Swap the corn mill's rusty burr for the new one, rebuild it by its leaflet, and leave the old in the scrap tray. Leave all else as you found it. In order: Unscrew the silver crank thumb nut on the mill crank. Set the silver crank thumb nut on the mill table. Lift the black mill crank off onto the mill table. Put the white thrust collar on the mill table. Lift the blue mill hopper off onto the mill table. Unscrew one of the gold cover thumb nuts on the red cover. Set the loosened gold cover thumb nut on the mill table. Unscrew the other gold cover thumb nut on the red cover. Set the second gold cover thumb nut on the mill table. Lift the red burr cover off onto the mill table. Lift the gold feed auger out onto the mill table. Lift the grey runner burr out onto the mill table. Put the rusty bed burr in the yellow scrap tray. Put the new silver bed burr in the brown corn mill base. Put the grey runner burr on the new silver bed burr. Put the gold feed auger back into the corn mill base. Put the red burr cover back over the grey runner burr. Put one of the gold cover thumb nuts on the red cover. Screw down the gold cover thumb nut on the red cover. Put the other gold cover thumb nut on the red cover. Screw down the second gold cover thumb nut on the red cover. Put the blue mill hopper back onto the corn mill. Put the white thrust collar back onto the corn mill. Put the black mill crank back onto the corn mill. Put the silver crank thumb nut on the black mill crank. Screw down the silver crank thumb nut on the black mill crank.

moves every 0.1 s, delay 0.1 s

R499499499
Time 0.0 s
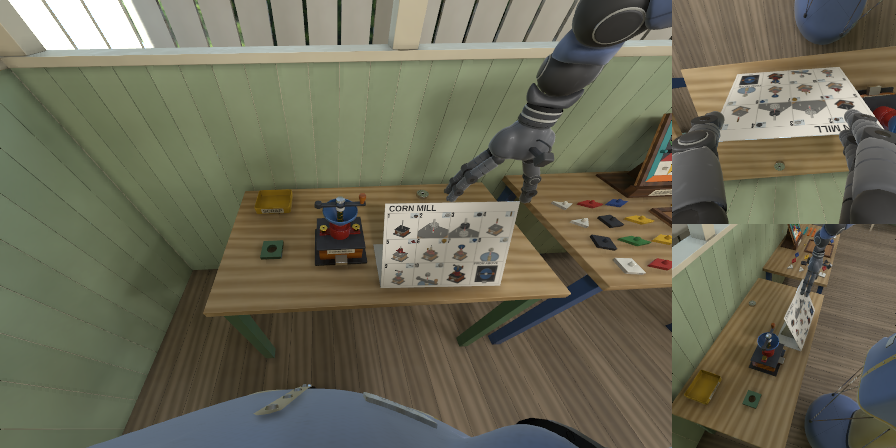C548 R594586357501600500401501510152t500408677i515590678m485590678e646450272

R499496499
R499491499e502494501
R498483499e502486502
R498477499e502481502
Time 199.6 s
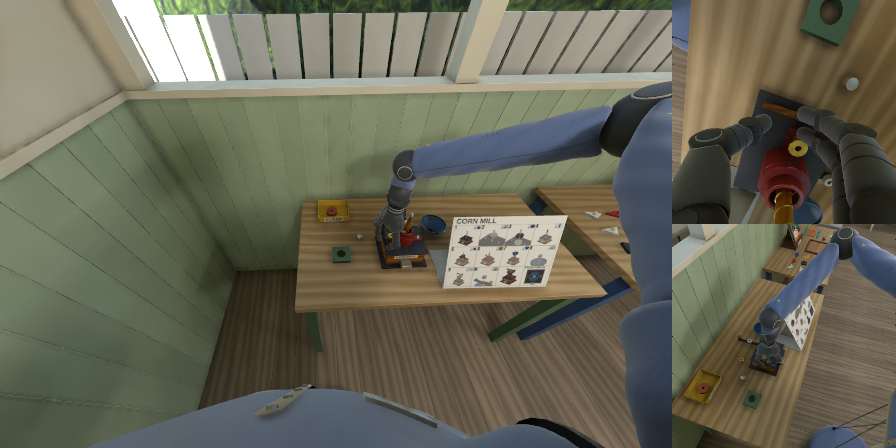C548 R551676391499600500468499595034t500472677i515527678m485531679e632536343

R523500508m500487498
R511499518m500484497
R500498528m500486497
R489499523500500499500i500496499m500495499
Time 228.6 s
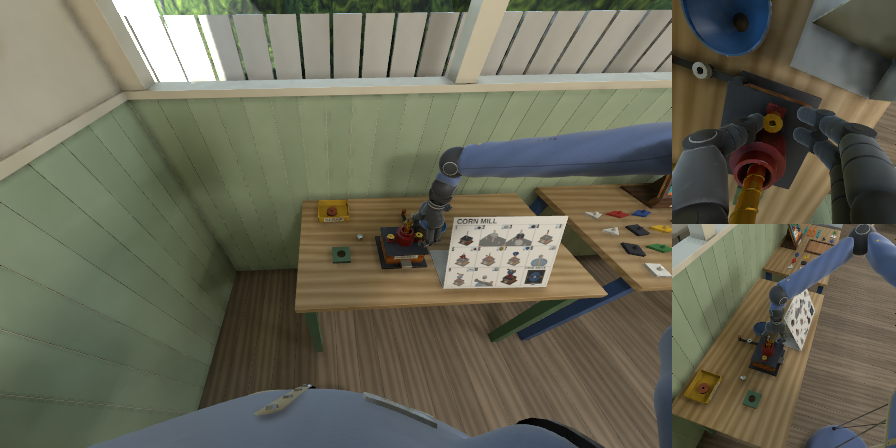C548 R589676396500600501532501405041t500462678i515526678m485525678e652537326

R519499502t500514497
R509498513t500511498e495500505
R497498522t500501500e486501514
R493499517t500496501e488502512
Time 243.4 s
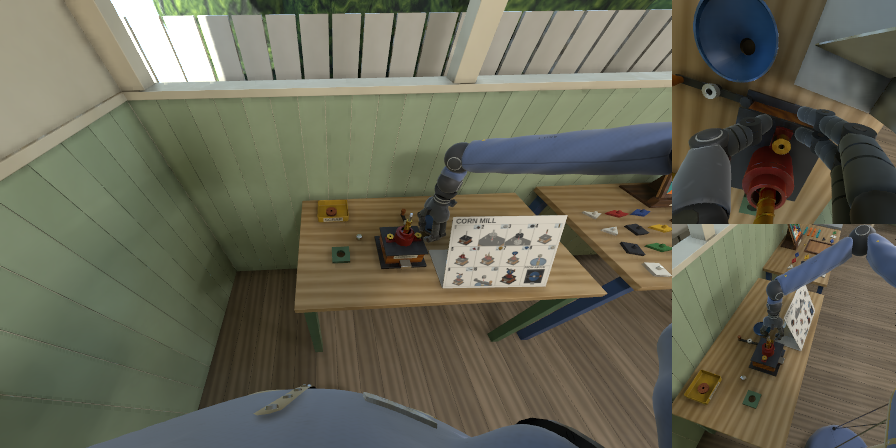C548 R595676402499600500531500405031t500473676i515527678m485526678e651538328

hold
hold
hold
R503495511500503500500t500492500i500508500m500509500e493498506
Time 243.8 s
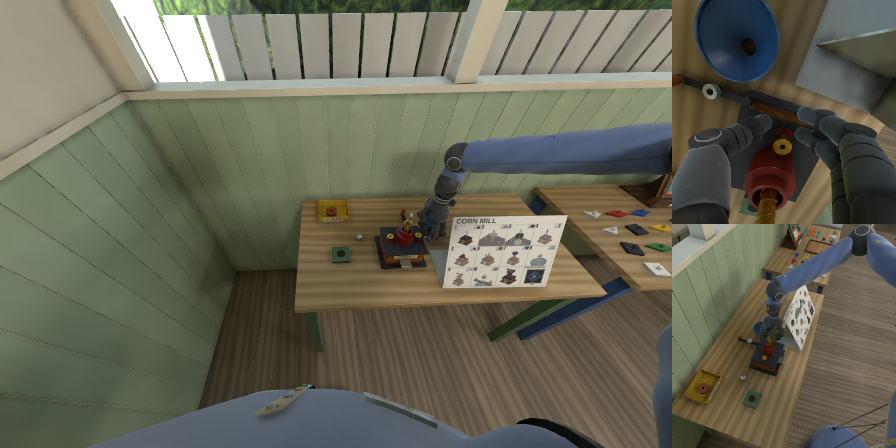C548 R595676402500600500531500405032t500472676i515527678m485526678e651538327

R508492522500507500500t500483500i500517500m500517500
R512492528500509500500t500477500i500524500m500524500
R515494530500510500500t500474500i500526500m500526500
R519498528500510499500t500473500i500527500m500527500
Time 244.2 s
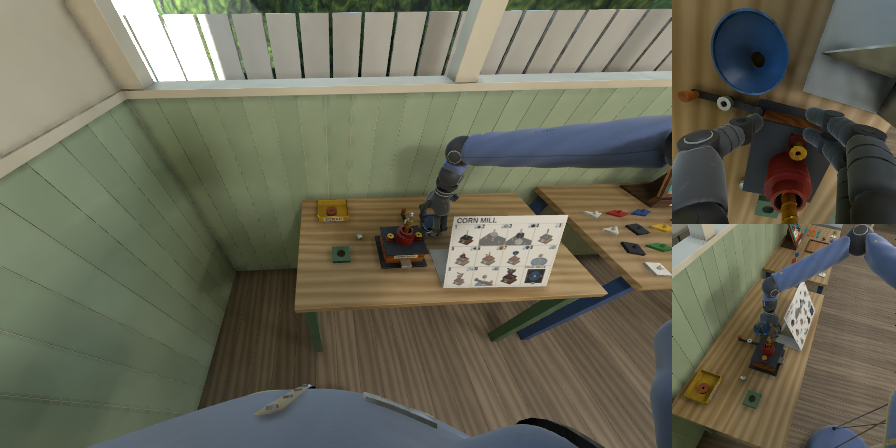C548 R598674410499600500523500403062t500457677i515542678m485542678e649536330

R520501525501509499500t500474500i500526500m500526500
R518505521501508499500i500518499m500518499
R517507518501507500500m500509499
R514510514501504500500
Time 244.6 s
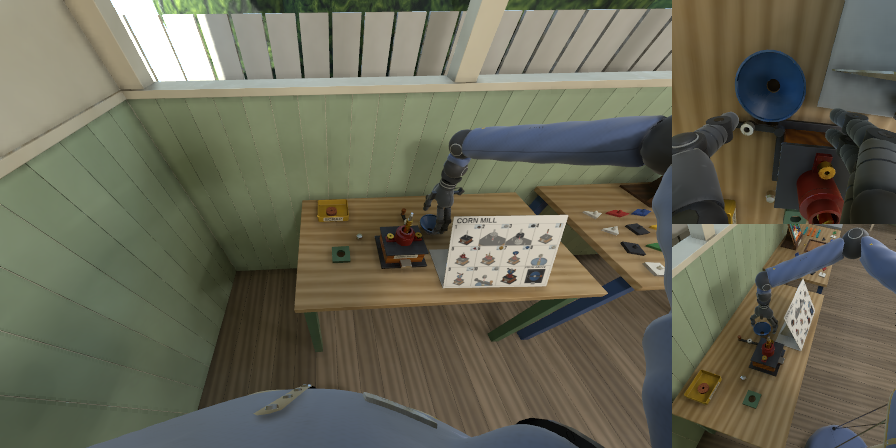C548 R607675422500600499509499400125t500425677i515573679m485573679e645540333

R512512510
R509512507
R507511506
R504507503
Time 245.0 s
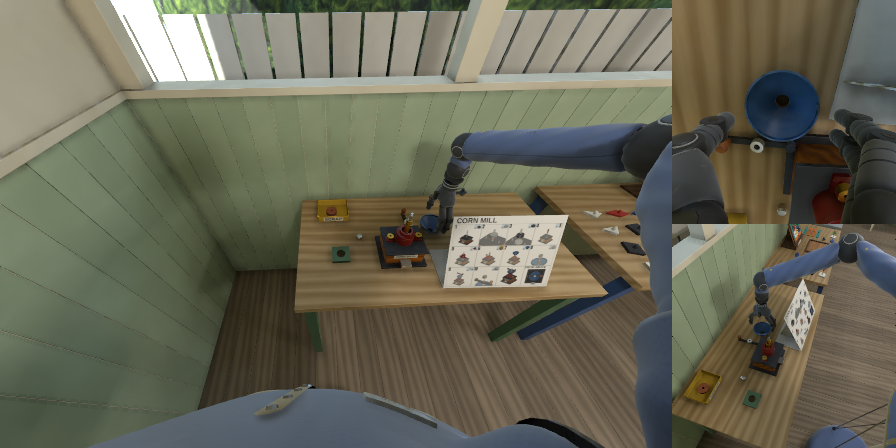C548 R612680427499600500505500400130t500423677i515576678m485576678e642544335

hold
hold
hold
hold
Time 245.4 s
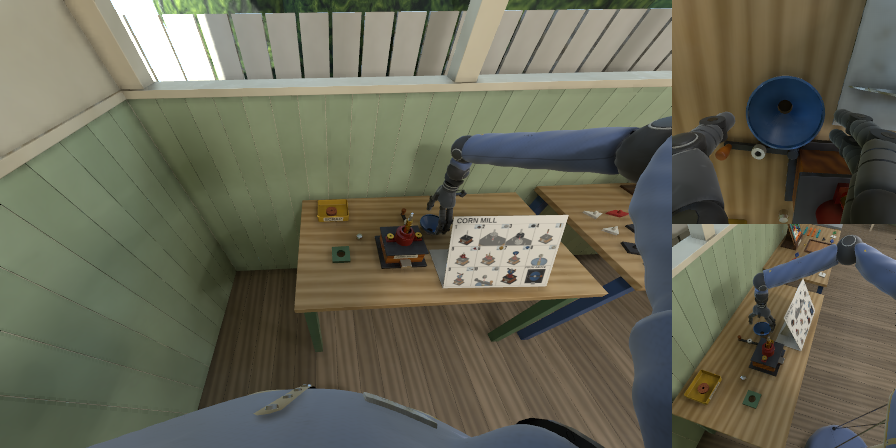C548 R614682428500600500505500400130t500423677i515576678m485576678e642545335

R499506498t500506500i500495500m500496500
R499513498t500507500m500495500
R499514498i500495500m500495500
R499511499t500502500i500494500m500495500e493508507
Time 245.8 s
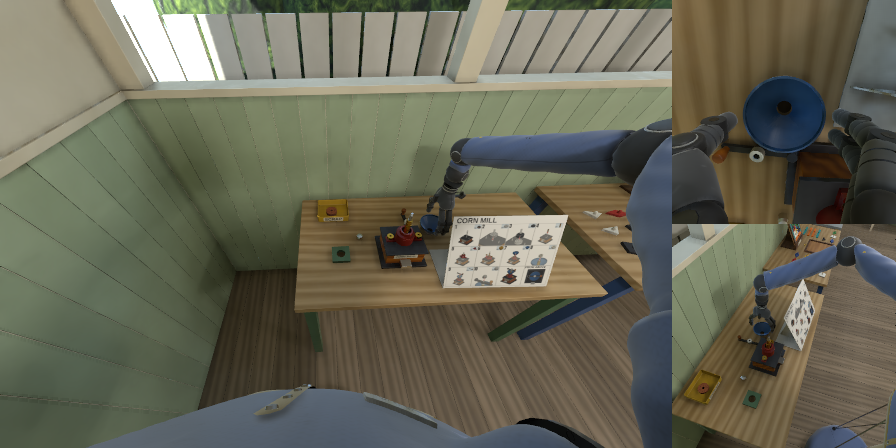C548 R614686428500600500505500400122t500427677i515572678m485573678e642547336

R499508498i500494500m500495500e494506505
R499503499t500501500i500494500m500495500e496507505
R499501499t500502499i500494500m500495500
Rt500498500i500499500m500495500
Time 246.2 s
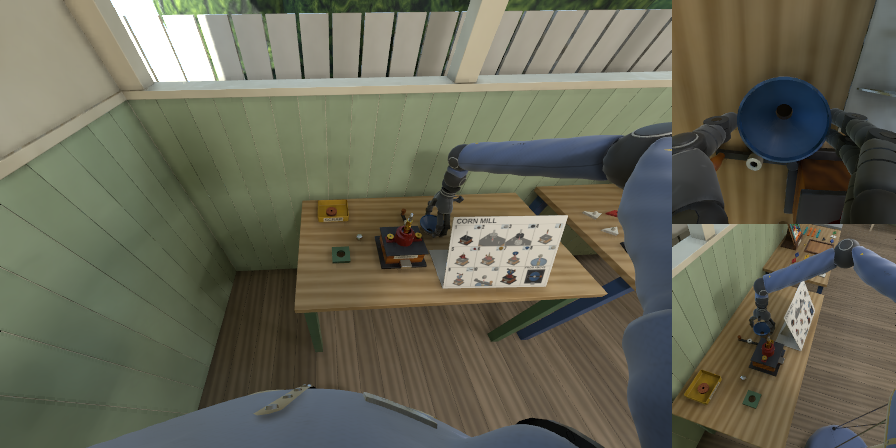C548 R614690428500600500505500400115t500429677i515566678m485567678e640550337

Rt500501500i500499500m500499500
Rt500505501i500496501m500498501
Rt500510501i500493501m500495501
Rt500512501i500490501m500492501
R499496498
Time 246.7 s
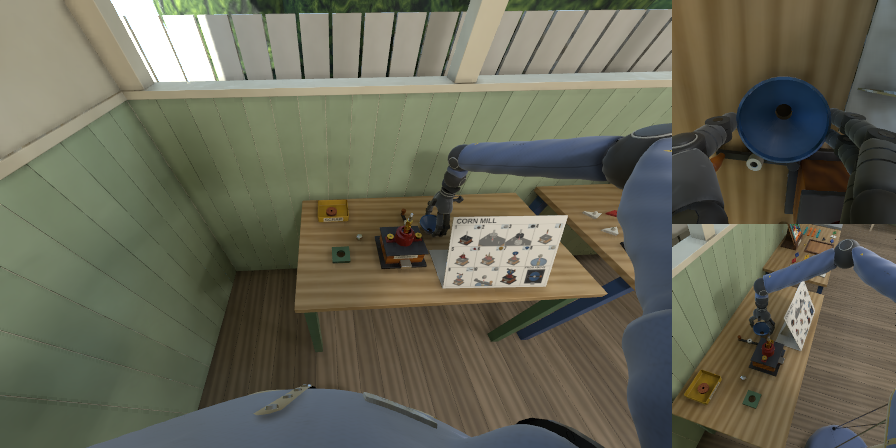C548 R614690428500600500505500400112t500430677i515565678m485565678e640550337

R499484498t500512500i500490500m500491500
R497469498t500512501
R491454495
R484446489
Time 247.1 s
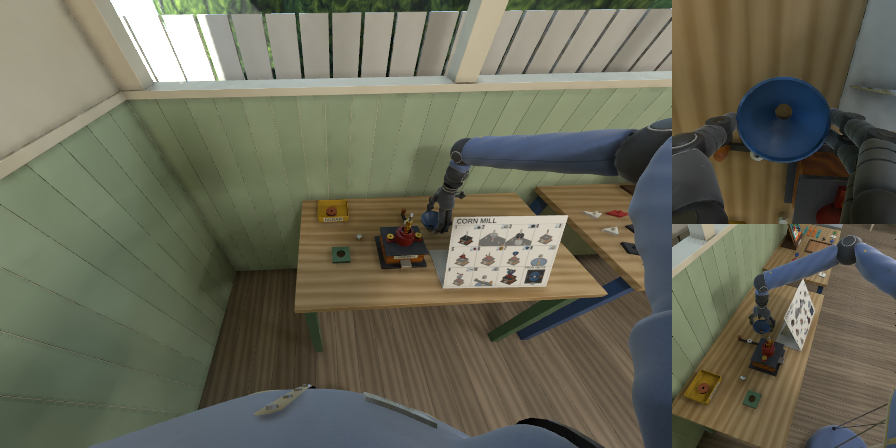C548 R613682427500600500505500400111t500430676i515564678m485564678e642546335

R478442485
R474442482e504467493
R470444480499501500500
R468445480
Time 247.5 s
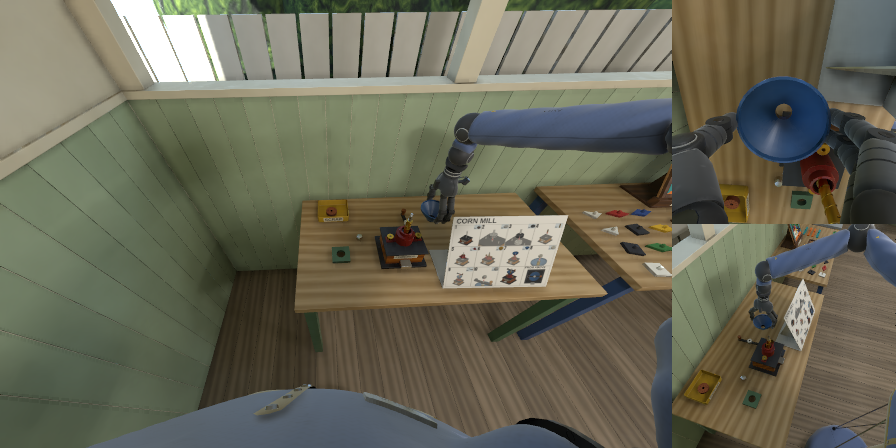C548 R604658421500600501505501400111t500430677i515564678m485564678e647532330

R467447478
R465447477
R463449476e495475498
R462452475e492472499
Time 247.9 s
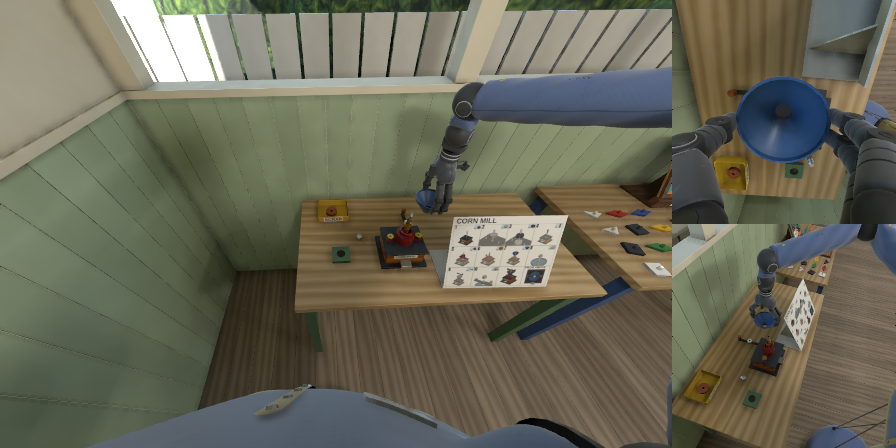C548 R590636411500600502504502400111t500430677i515564678m485564678e649520326

R459458473e487465500
R460469473e486471502
R469491480e490490505
R482511488
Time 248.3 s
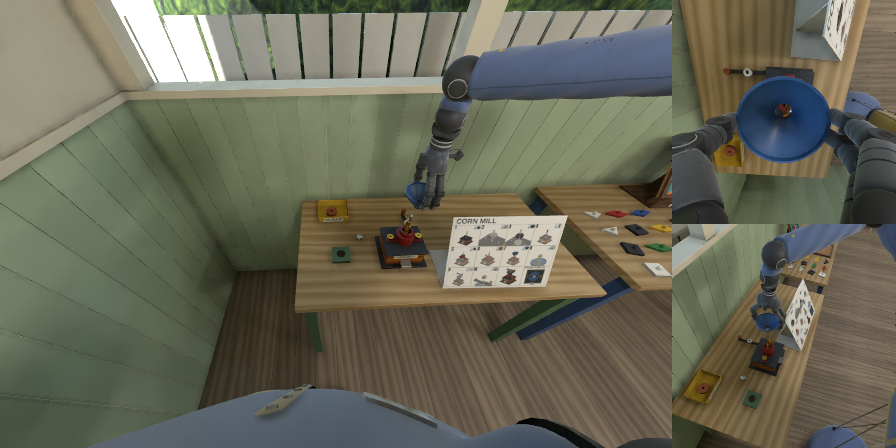C548 R574622401500600501504501400111t500430677i515564678m485564678e645506325

R493513495
hold
hold
hold
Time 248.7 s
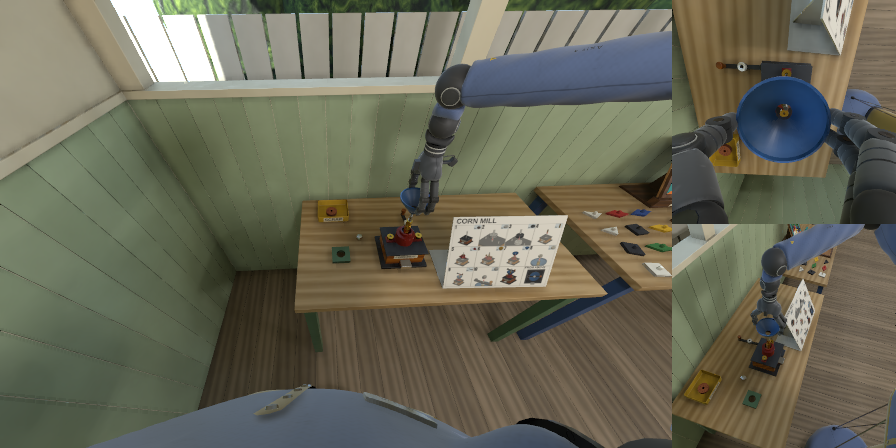C548 R571626399500600500504500400111t500430677i515564678m485564678e644508326

R498498498
hold
hold
R499499499
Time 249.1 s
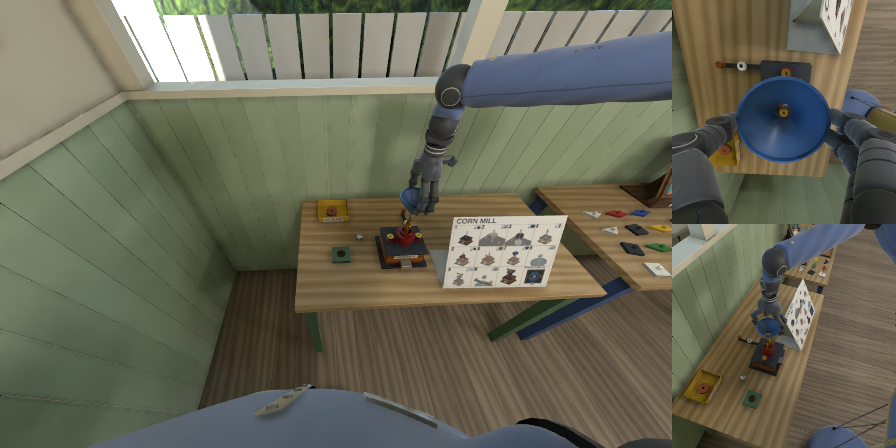C548 R571626399500600500504500400111t500430677i515564678m485564678e644508327

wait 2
R498498499
hold
R498502498
R499508497
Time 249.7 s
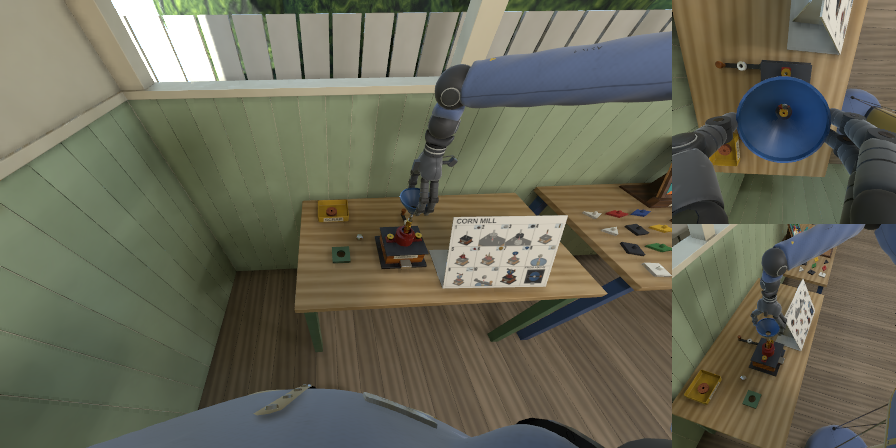C548 R571626399500600500504500400111t500430677i515564678m485564678e644508327

R499513497
R499515498
R499514499
R499513499
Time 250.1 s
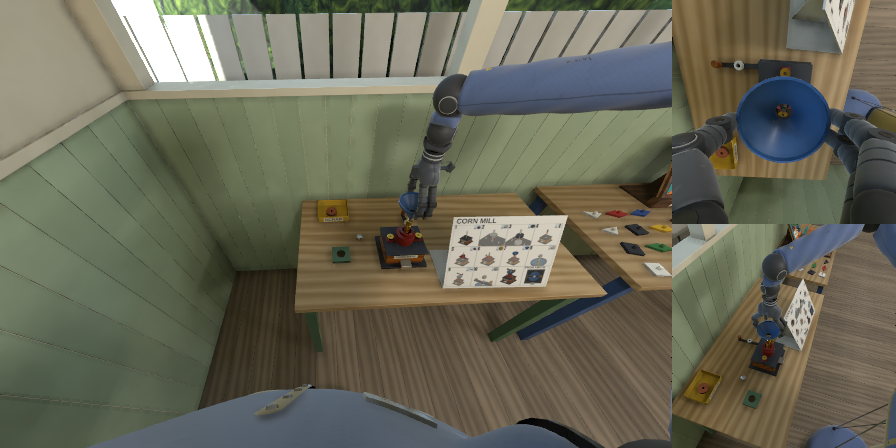C548 R571632398500600500505500400111t500430677i515564678m485564678e644511328

R499509499
R499503499500500500500
hold
hold
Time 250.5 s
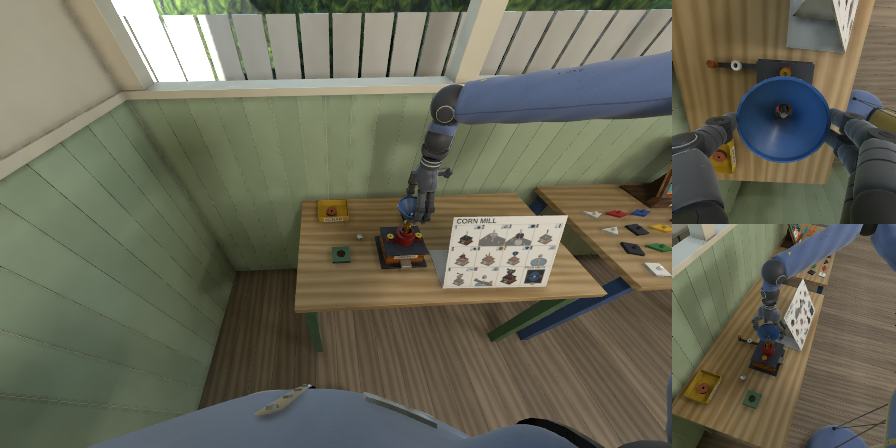C548 R571636398500600500505500400111t500430677i515564678m485564678e644514329

hold
hold
hold
R498497499
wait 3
R499503499
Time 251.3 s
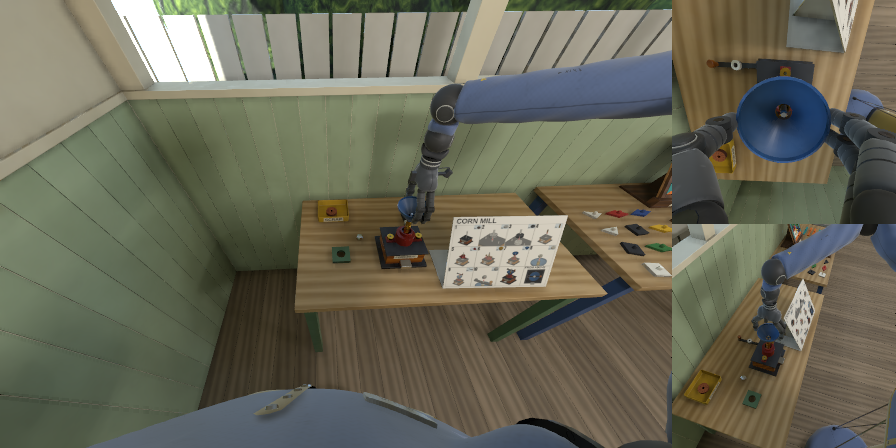C548 R571636398500600500505500400111t500430677i515564678m485564678e644514329

R499508499e498505503
R499515499e498508504
R499520500
R499526499
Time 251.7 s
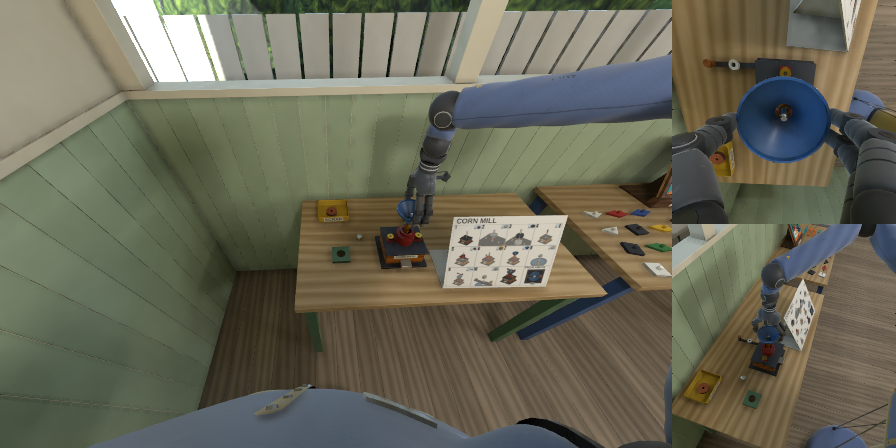C548 R571641399500600500505500400111t500430677i515564678m485564678e644515330

R499527499
R499522498
R499515498
R498511498
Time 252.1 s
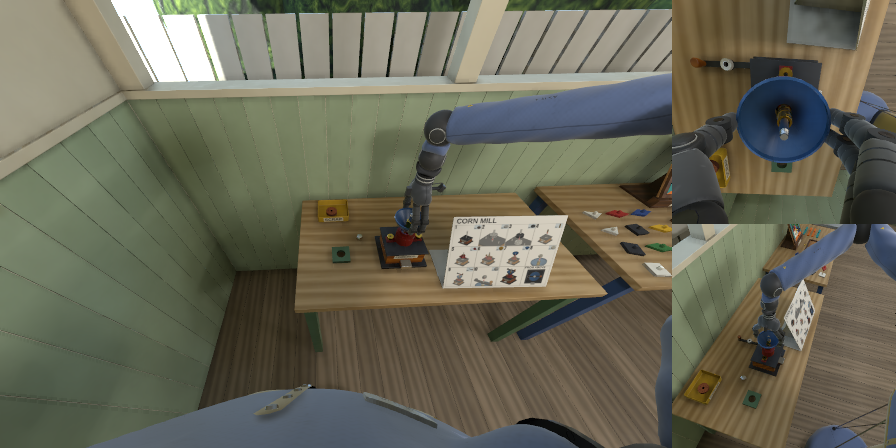C548 R571652398500600500505500400111t500430677i515564678m485564678e643522332

R498510499
R498506500
R499501499
hold
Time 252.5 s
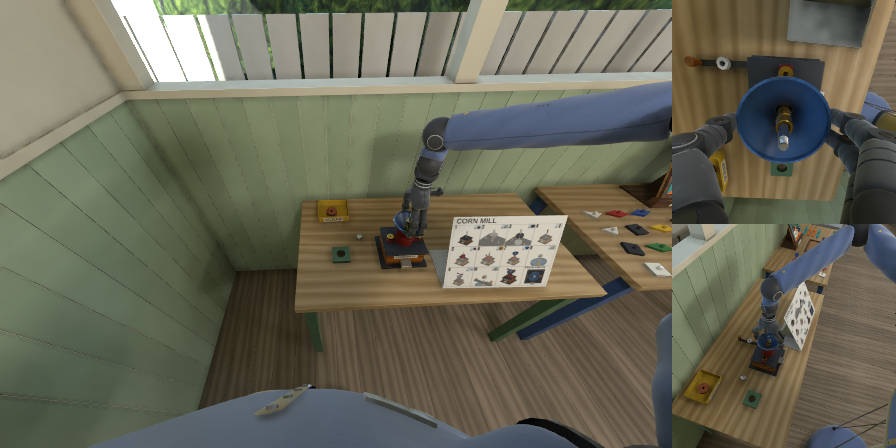C548 R571656399500600500505500400111t500430677i515564678m485564678e643525333

hold
Rt500509501i500493501m500494501
R499499499t500503500i500498500m500498500
R499498499t500499500i500501500m500501500
R499496499t500498500i500502500m500502500
R499490499t500497500i500503500m500503500e498493500
R499484499t500496500i500504500m500504500e498489499
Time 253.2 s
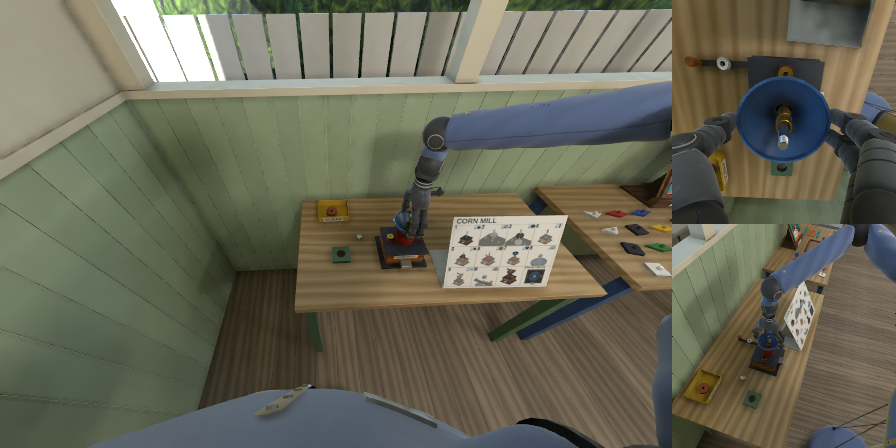C548 R571656398500600500505500400115t500428676i515566678m485565678e643525333

R498481499t500492500i500510500m500510500e500492498
R499484499t500495500
R499491499t500498500
Rt500501500
